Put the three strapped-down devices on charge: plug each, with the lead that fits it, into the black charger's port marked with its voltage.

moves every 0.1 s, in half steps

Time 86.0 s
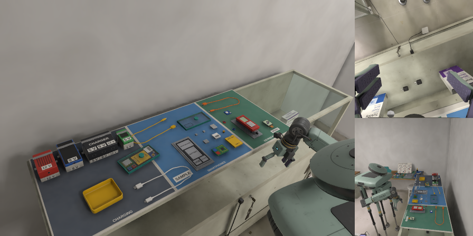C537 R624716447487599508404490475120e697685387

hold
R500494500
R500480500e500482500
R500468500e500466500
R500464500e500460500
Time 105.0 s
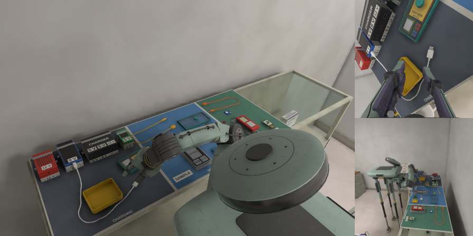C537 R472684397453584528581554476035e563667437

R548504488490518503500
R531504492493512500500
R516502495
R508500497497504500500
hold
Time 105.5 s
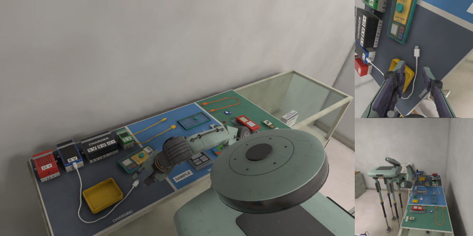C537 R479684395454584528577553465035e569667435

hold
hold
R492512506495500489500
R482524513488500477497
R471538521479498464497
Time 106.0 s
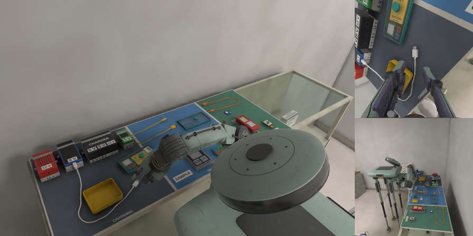C537 R478687396461589524581546462035e566666436

R468542523475498459500
R464546526474500457500
R466546525476500456500
R474550519481500467500
R482552513486500478500
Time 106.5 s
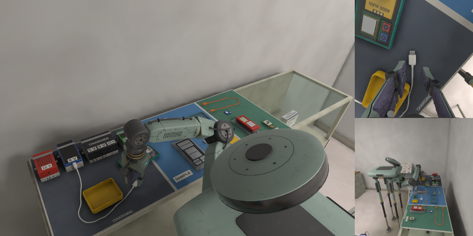C537 R470698402496600503590505457032e549665439

R492544506495500489500
R497532502
R500518500
R500510500500500503468
R500504500
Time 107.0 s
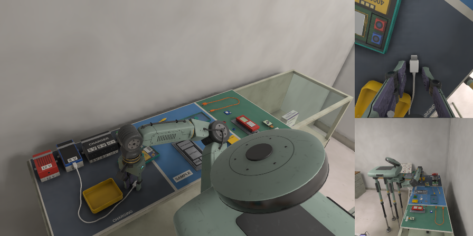C537 R469706403500600500590500457032e547668440

R500502500500500500500
hold
hold
hold
hold
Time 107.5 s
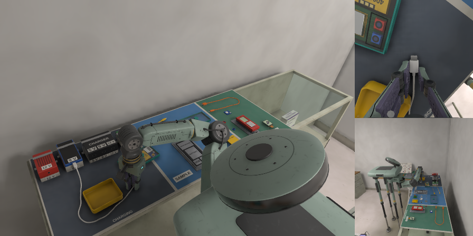C537 R468706403500600500590500457016e547668441

hold
R500498500
R502486499
R500470500
R500464500
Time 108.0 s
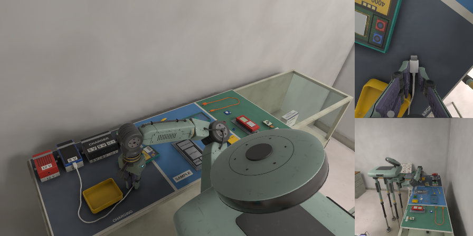C537 R469703403500600500590500457016e547667440

R500466500
R500478500
hold
hold
hold
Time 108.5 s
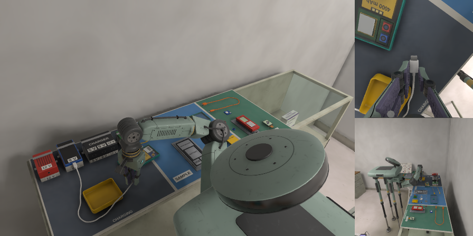C537 R469699403500600500590500457016e547665439

R497472502507496510500
R492442506512492521500
R489410508521488532500
R485394511527484537500
R482386516533478538500
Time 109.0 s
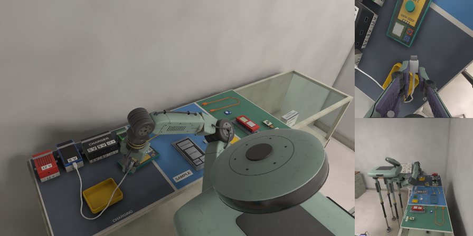C537 R466680405477596515591527468016e550661437

R475390520536472536500
R457416533540458528500e496494498
R441452545544446513500
R431504555540438493500
R428546557531436478500
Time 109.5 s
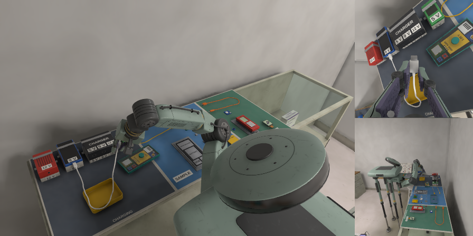C537 R453667415456585529590539521016e547662437

R436574554514442465500
R447584546499450454500
R460584537486460446500
R468580528478468446500e426506494
R474574526476478453500e440496489
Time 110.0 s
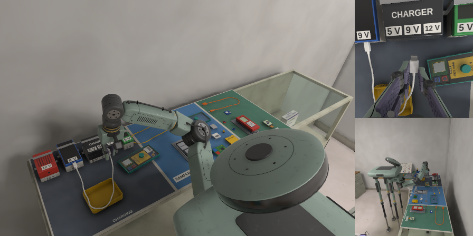C537 R442688426487599508584506554016e529669440

R478564528480484465500e448504493
R482548523488492479500
R486532518
R493516510500500500500
R496508508
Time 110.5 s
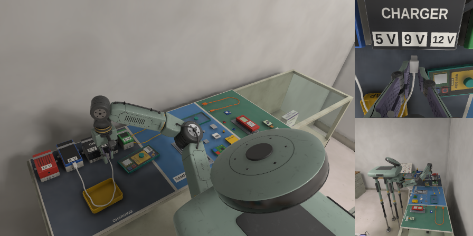C537 R438697430500600500582500558016e521671440

hold
R498502501
hold
hold
hold
R500500503
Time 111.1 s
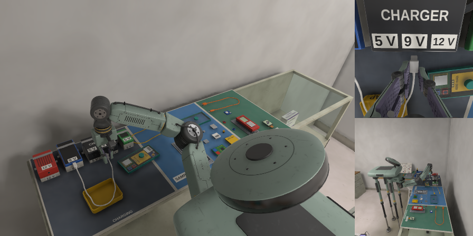C537 R438697431500600500582500558016e521672440

R497500507500498500500
R494500509
R494500509
R494500509
R493500510
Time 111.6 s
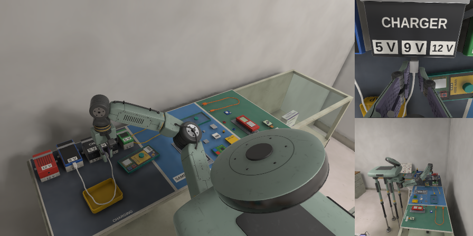C537 R437697433500600500581500558016e520672440

R491500511
R491500514
R487500517504500502500
R487500519
R487500519
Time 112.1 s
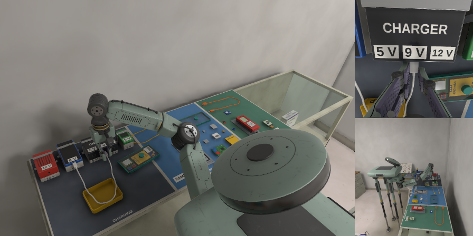C537 R435697435501600499581499559016e517672439

R487500519506502505500
R490500517
R492500513
R497500507502502503500
R502500499500502503500
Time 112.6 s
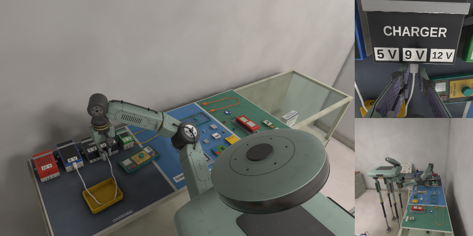C537 R435697435500600500581500559016e517672440

R503498498
R503498498500500500500
hold
hold
R502498499499500498510
hold
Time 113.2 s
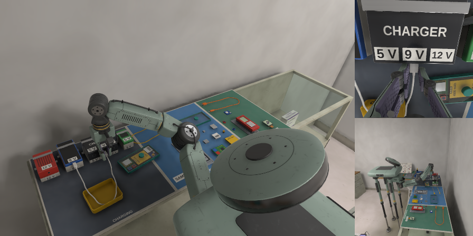C537 R435697435500600500581500559020e518672440

hold
hold
R502496499
R503474498500502500500e501480492
R510452500504506502503e511468487
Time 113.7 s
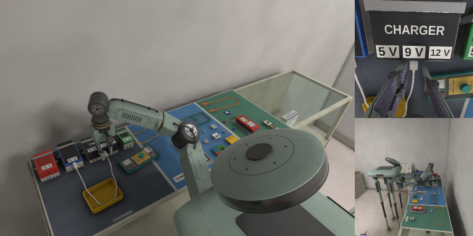C537 R436694435500600500581500558026e518671439

R536446519515520514500e555466497
R564456540527536527506e607474509
R582466559533546538500e646486510
R585474559533548543500
R586482561528550542500
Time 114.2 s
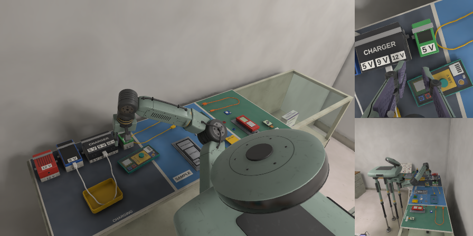C537 R453684446477593528595514529032e544666440

R589484561522550541503
R589490561515548534500e617524484
R592496562511548529500e606526480
R591502560505548524500e590524477
R589508559501546522500e578526475
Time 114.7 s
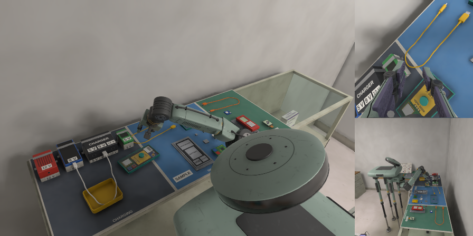C537 R477683462470581550591540490035e574673435

R589510559499546518500e570524474
R592510559499548516500e563524474
R592510559500548517500e560526474
R590510556500544517500e556524472
R578510550502538516500e548524475
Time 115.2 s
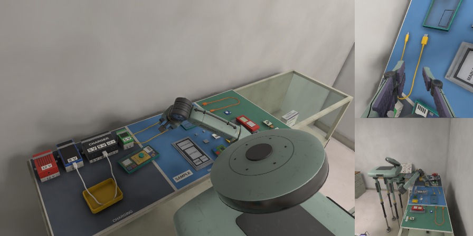C537 R500685476479577560573553456035e591680428

R564508540502532513500e535518480
R542506527501522509500e522512486
R523502515501512504500
R510500507501506502500
R505500504
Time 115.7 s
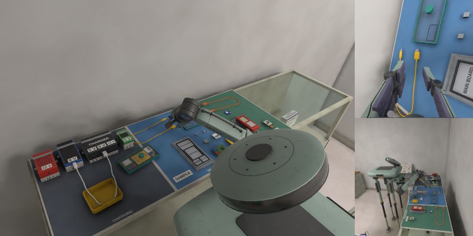C537 R508686481483576563562558447035e596683425

hold
R500500500500500500500
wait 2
R490506517488500497500
R477516536475500493496
R465524557463500490500
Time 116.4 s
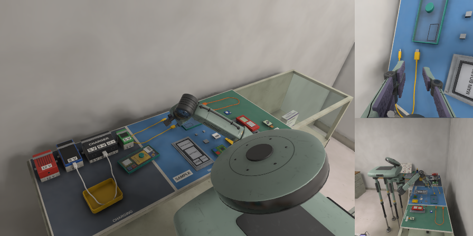C537 R506688485485581557563552443034e592681428

R459530569455500488495e406476551
R455530574452502488500e384472552
R455530574452502488497
R461526565457500489500
R467522556463500490500
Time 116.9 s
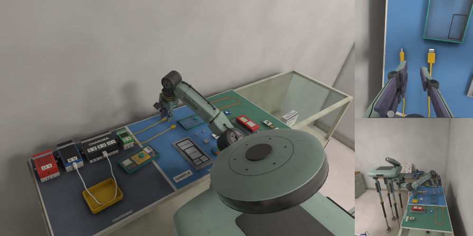C537 R496695503494598519566518428026e563676441

R469524550469500491500
R475534538477500492500
R484544526485500493500
R495540514
R499528506499500498500
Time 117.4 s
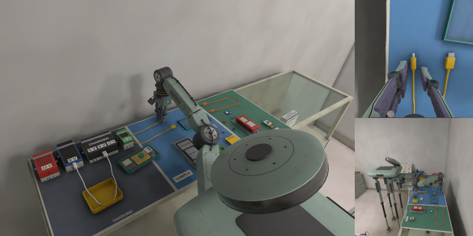C537 R491704511500600500567500426026e540678444

R501514502
R500508500500500500474
hold
hold
hold
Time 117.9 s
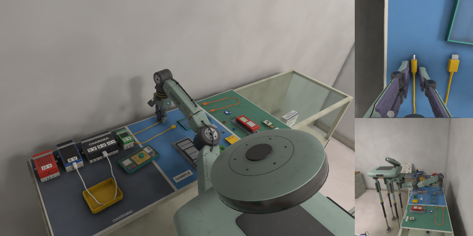C537 R491706511500600500567500426015e541679445

hold
hold
hold
hold
R500496500
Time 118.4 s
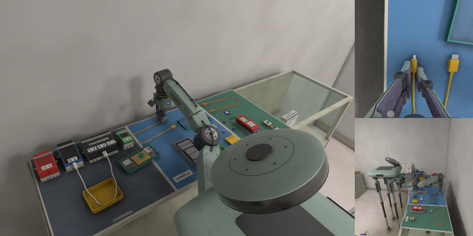C537 R491706511500600500567500426010e541679445

R500482500
R500470500
R500464500
R500468500
R500480500
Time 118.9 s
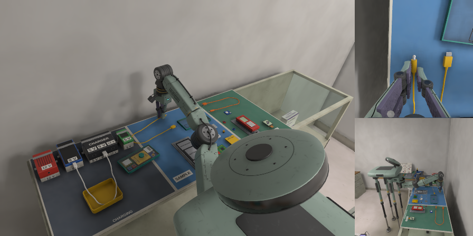C537 R491699511500600500567500426010e537675444

hold
hold
hold
hold
R499472496511498505500e533484494
R499442488521498509500e559472489
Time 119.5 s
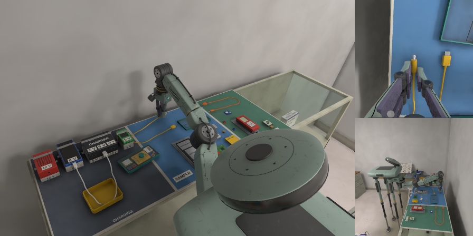C537 R490697511499600502567502426010e538674443

R500408480534496513500e579462482
R501394477539494516500e578462478
R498382477545494517500e578460471
R500380476547494518500e573464467
R498382477549494516500e567468466
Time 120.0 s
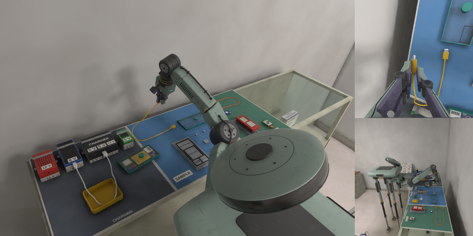C537 R490670506486592537568536436010e558664437

R499384478549494516500
R498384477548494515500e541490482
R498380477548494515500e531498488
R498382477546496516500e518506497
R498384477545496514500e512502496
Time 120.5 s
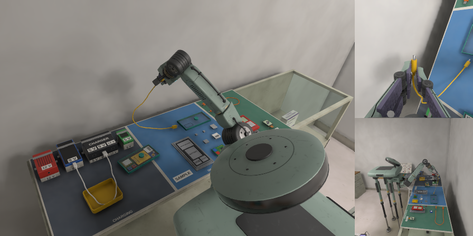C537 R490639499473566570564567462010e568661432

R498384477545496512500e502506503
R499384478545498512500e498500501
R500380476545498512500e487504507
R501382474543498511500e485498503
R502382472541498509500e479502508
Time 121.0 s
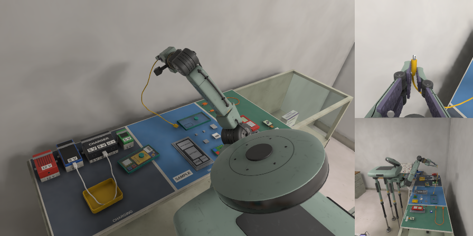C537 R490609493465531588557582493010e567661432

R505384469541500509500e481494504
R509384464540500511500e475496506
R515386459539502509500e484490499
R522392452539502509500e493486493
R527396446537504507500e488490497
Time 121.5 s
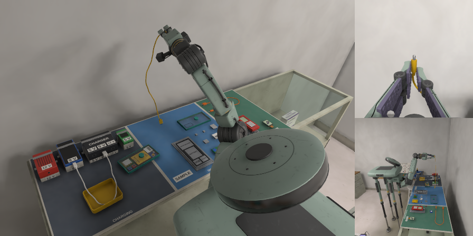C537 R493580483465497593550584522010e562658432

R534404438532504507500e490486493
R538412433525504504500e500474483
R540430419518504494500e515462469
R537450404512502486500e520458463
R520486394511500477500e525472470
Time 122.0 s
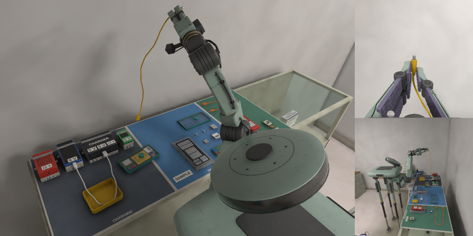C537 R502560463466479592552577537010e564651427

R506520392510498470500e528488480
R492552397507494465500e526498488
R486568406500490463500e525500490
R482578414495486459500e524496485
R478582415491482457500e515492487
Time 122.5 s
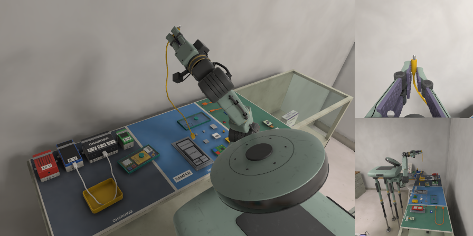C537 R501572437455486588570556545010e571650423

R476582416489478458500e507492490
R476582416489476458500e517490483
R478582415491474460500e524492478
R477580413492470461500e520494483
R477582413493466463500e506498495
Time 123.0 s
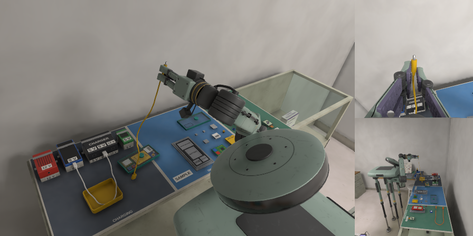C537 R495593415437511577575533557010e575648419

R477584413493464463500e504502499
R476584416493462466500e500504503
R472584417491460467500e498504504
R464586423488462467500e496502505
R453592432485464469500e485502511
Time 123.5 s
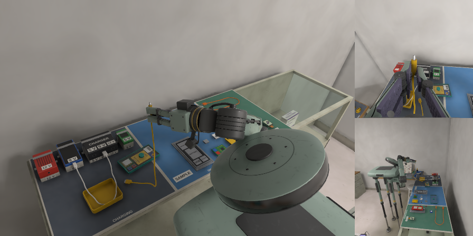C537 R488615393423537552560517578010e576649419

R442592448482472471500e469502518
R434592464478480474500e453502524
R425592478476486478500e442504529
R420588489477494485500e448506528
R417586501476502488500e440508529
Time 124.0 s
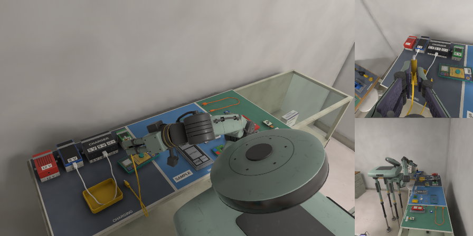C537 R470639385426560530551520584010e565650425

R415580509476508488500e414518538
R412578515476510488500e399524541
R411578517476512488500e391534540
R411576517478514486500e387542535
R410576516478514486500e400536523
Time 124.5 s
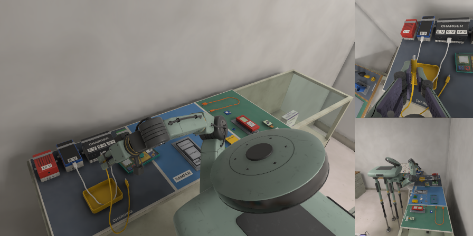C537 R449659388437574522561530573010e540656434

R409574517480514482500e405534512
R407572518480512480500e400536506
R404570518481510474500e400528496
R400568516482510471500
R402560514485508466500
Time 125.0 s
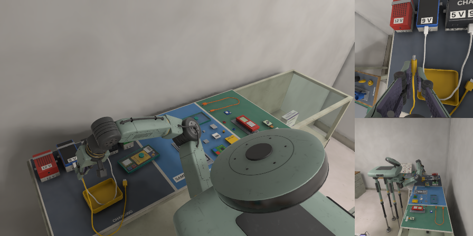C537 R425678392457589513574527561010e515663434

R399556514487504462500
R397550515487502458500
R399546514487500458500
R409544517490500463500e385514416
R422544519493500470500e406512418
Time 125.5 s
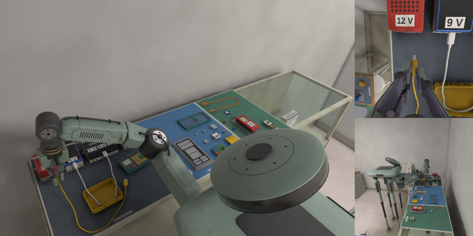C537 R400691395492600501581506559010e484666418

R449536522497500482500e443512445
R472528520
R489518515
R495510511
hold
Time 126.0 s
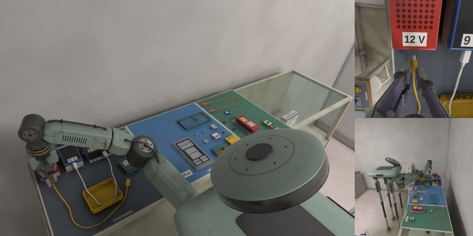C537 R393697399500600500581500559010e476669411

R498502504
hold
hold
hold
hold
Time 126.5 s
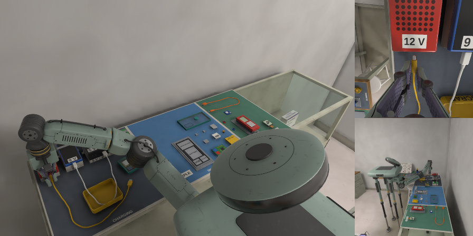C537 R392698399500600500581500559010e476669411

hold
hold
hold
R498500501
R495498504500498500500
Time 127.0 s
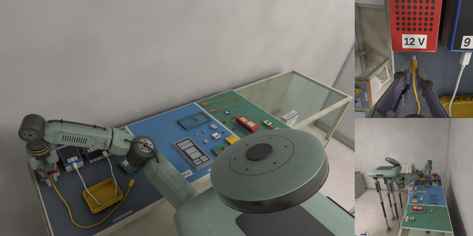C537 R392698400500600500581500559010e476669411

R493498507
R494500509
R494500509
R493500510
R491500511
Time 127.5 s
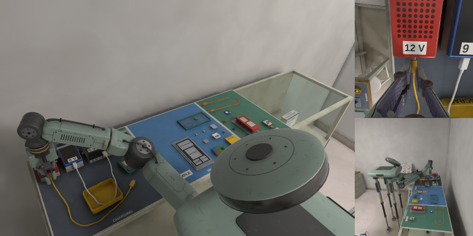C537 R391697402500600500581500559010e474669410

R491502514503500500500
R489500515504500502500
R487500517505500504500
hold
R493500510
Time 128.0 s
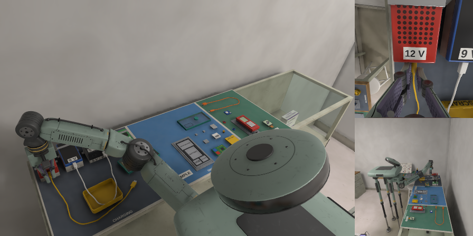C537 R390697403501600501580499560010e473670408

R498500504500502503500
R502500499
R503500498498500501500
hold
hold
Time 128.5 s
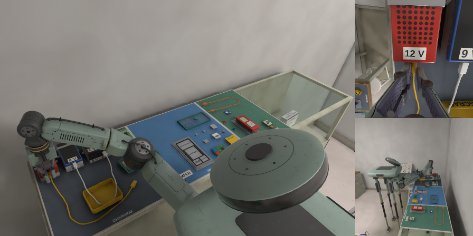C537 R390697403499600500581501559010e474670409

R502500499499500498511
hold
hold
hold
hold
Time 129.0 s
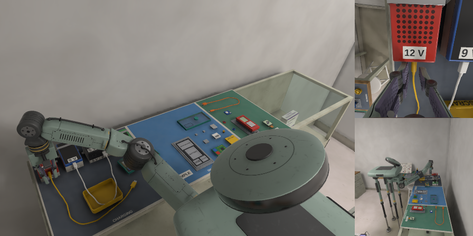C537 R390697403500600499581500559021e474670409

hold
R500486497
R504460495503502500500
R518448494503506508504e524468505
R541456495506512518500e567468555
R558470498507518527500e594474585
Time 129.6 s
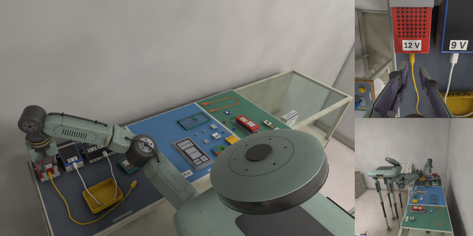C537 R393689402495600502583503556025e479665412

R566476496508522531505e609478586
R577482494507524537500e615498587
R590482494506528543505e622514587
R602482495503532545500
R609484493499532543500
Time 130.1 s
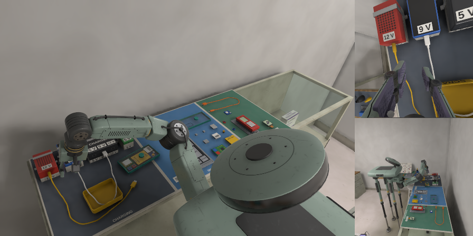C537 R414684400463592514588530537033e509664433

R612490491496532535500
R613494492493532525500
R615498491490532517500e600506519
R610502492487530509503e591504510
R612506491486532505500
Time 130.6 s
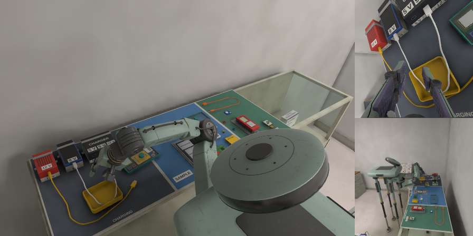C537 R443682398448583522586551511033e537666440

R615508491487532502500
R613508492487532502500
R612506491487532502500
R594506494488526501500
R575504495490520500500e570500484
